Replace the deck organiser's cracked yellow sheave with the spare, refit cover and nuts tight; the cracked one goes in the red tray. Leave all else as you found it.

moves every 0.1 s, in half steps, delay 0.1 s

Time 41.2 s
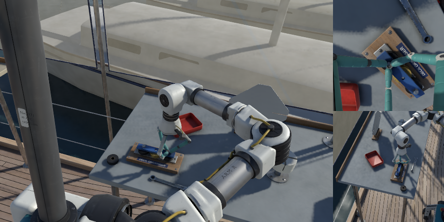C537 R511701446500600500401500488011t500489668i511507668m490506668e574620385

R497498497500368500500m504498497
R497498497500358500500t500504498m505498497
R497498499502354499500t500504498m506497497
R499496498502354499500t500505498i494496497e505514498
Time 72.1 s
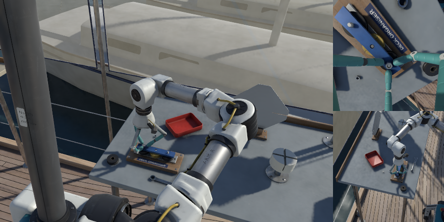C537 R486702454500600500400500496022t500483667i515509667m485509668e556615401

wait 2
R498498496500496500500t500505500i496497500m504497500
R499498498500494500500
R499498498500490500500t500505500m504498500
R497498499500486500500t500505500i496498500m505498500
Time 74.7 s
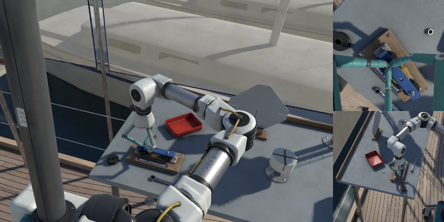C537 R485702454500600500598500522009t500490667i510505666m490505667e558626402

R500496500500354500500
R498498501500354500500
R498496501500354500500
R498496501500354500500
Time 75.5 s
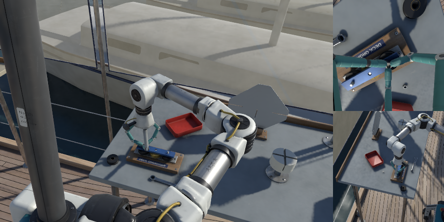C537 R486702454500600500469500595009t500490667i510505667m491505667e558629402

hold
hold
Ri495497498m506498497
hold
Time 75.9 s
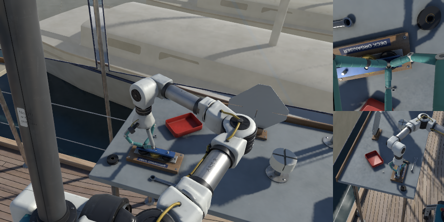C537 R486702454500600500447500585009t500490667i510505667m491505667e558629402

R497498499500502500500t500503499i497498499m503499499
R497498499500506500500t500499500i499500500m500499500
R497498499500518500500i501500500m499500500
R497498499500534500500t500498500i501501500m498501500
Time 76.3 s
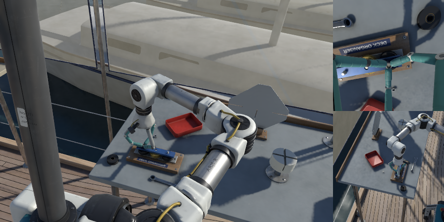C537 R486702454500600500449500586010t500489667i511505667m490505667e558629402

R497498499500564500500t500498499i502501499
R497498499500598500500t500497500i502502500m497502500
R497496499499626498500t500496500i503502500m497502500
R499496498499640498500m497502500e501488497
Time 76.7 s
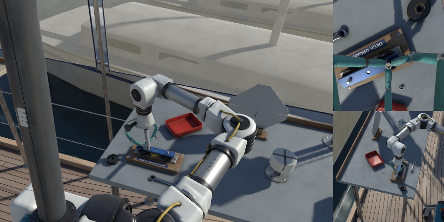C537 R486702454500600500477500597015t500486667i513506667m488506667e558629402

R499498498500644500500
R497498499500644500500m499501500
R497498499500646500500i500501500
R497498499500646500500
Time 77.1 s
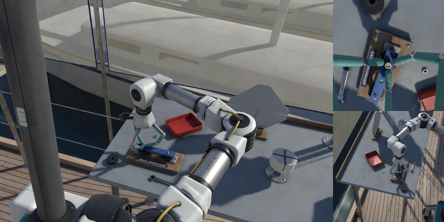C537 R486702454500600500563500578021t500483667i515508667m485508667e558627402

R497498499500646500500e501488497
R497498497500646500500
R499498498500646500500
R497498499500646500500
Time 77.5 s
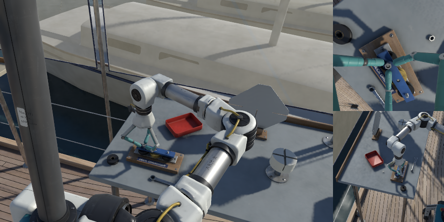C537 R486702454500600500600500505021t500483667i515509667m485509668e558625402

R497498499500646500500
R497498499499646498500e497484499
R497498497499646498500
R497496499499644498500
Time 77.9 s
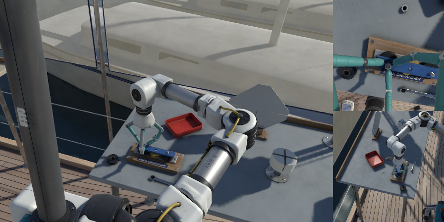C537 R486702454500600500570500429021t500483667i515509667m485509668e557623402

R497496499500644500500
R497498499500646500500
R499498498500646500500
R499498498499646498500e498482496
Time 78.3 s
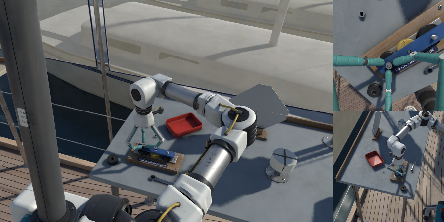C537 R486701454500600500495500400021t500483667i515509667m485509668e557621401

R497498499500646500500
R497498499500646500500
R497498497500646500500
R497498499500646500500
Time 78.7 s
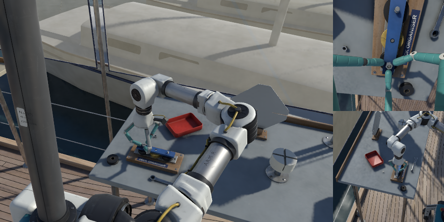C537 R486702454500600500422500437021t500483667i515509667m485509668e556618401

R497498499499620498500
R497498497500576500500
hold
R499498498500510500500
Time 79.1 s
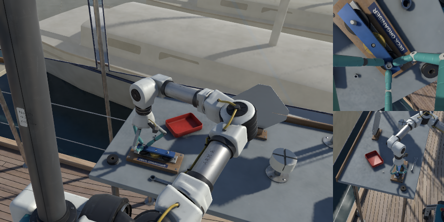C537 R486702454500600500400500493021t500483667i515509667m485509668e556616401

hold
hold
R497498499500496500500t500502500i498499500m502499500
R497498497500492500500t500504500i496497500m504497500e498498501
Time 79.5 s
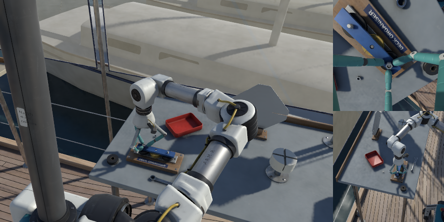C537 R486702454500600500400500497021t500483667i515509667m485509668e556616401

R497498499500490500500
R497498499500486500500t500504500i496497500m504498500
R497496499500476500500t500504500i496498500m505498500
R497496499500458500500t500504501i500501500m505498500
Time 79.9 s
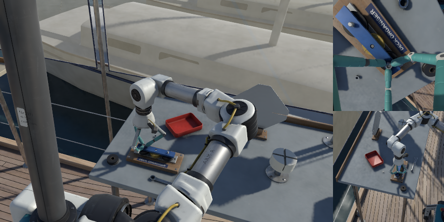C537 R486702454500600500400500491011t500488667i511506668m490506668e556616401

R497498499500424500500t500500499i498499499m502499499
R497498499500392500500t500503497i495497496m504498496
R499498498500368500500i494496496
R499498498502358499500i495496497m505498497e505520502
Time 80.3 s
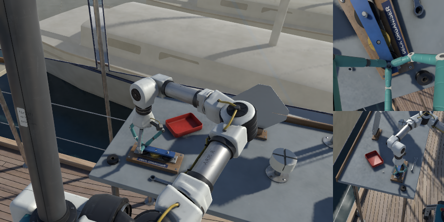C537 R485702454500600499414499449010t500489667i510506667m490505668e556618401

R499496498502354499500i495496497m506498497
R497498499502354499500t500503498i494496497m507497496
R497498499500354500500i494496497m507496496
R497498499500354500500e504516500
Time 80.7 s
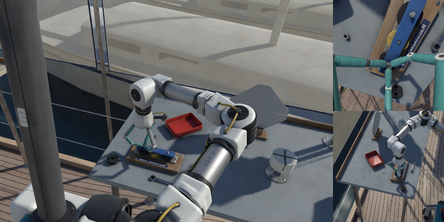C537 R486702454500600500480500402009t500490666i510506667m490506667e557621401

R499496498500354500500t500503499
R497498499500354500500
R497498499500354500500
R497498499500354500500
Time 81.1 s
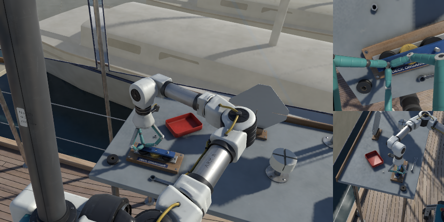C537 R486701454500600500560500420009t500489666i510505667m490505667e557623402

R497498499500354500500e503514501
R499498498500356500500
R499498498500354500500
R497498499500354500500
